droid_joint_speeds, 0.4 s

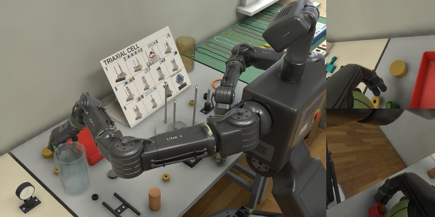R joints 73 17 -100 128 75 -53 -10, 175 67 18, 0 -2 -100, -51 86 -1, 33, tips 15 23 124, 24 71 125, 7 71 125, -10 40 66, -21 39 59. L joints 80 60 -87 81 49 -74 78, 574 469 66, 0 0 -100, -64 -77 0, 33, tips 15 -23 124, 24 -71 125, 6 -71 125, -10 -40 66, -21 -39 60. Torso joints 364. Base. Camera -288 909 965, 53 -59 -62, -74 -67 1

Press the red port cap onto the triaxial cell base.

[0.00, 0.00, 0.00, 0.00, 0.00, 0.00, 0.00, 0.77, 0.000, 0.012, 0.000, 0.000, -0.017, 0.000, -0.001, -0.017, 0.000, 0.000, 0.000, 0.000, 0.000, 0.000, 0.000, 0.00, 0.00, 0.00, 0.00, 0.00, 0.00, 0.00, 0.66, 0.000, 0.000, 0.000, 0.000, 0.000, 0.000, 0.000, 0.000, 0.000, 0.000, 0.000, 0.000, 0.000, 0.000, 0.000, 0.000, 0.000, 0.000, 0.000]
